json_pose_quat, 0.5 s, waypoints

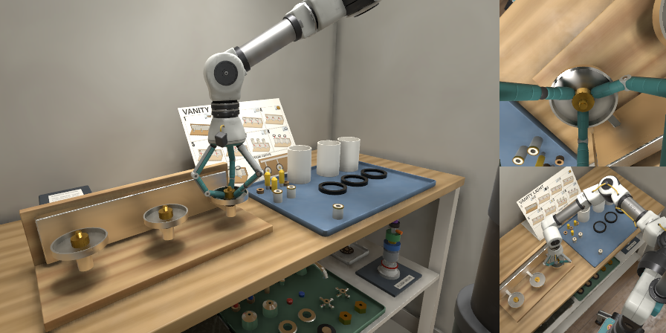R 520 -87 77, 0 0 -100, 98 17 0, 23, tips 0 -18 168, 17 9 168, -15 9 168. Base. Camera 36 349 369, 66 -69 -30, -73 -68 -3
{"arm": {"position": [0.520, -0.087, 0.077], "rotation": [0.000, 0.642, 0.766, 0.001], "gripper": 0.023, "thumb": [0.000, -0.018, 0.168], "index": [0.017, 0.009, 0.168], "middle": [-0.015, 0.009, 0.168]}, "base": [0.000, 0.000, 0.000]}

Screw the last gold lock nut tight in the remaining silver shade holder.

{"arm": {"position": [0.520, -0.086, 0.076], "rotation": [-0.001, 0.949, 0.316, 0.000], "gripper": 0.006, "thumb": [0.000, -0.004, 0.159], "index": [0.001, 0.000, 0.158], "middle": [-0.002, 0.001, 0.159]}}
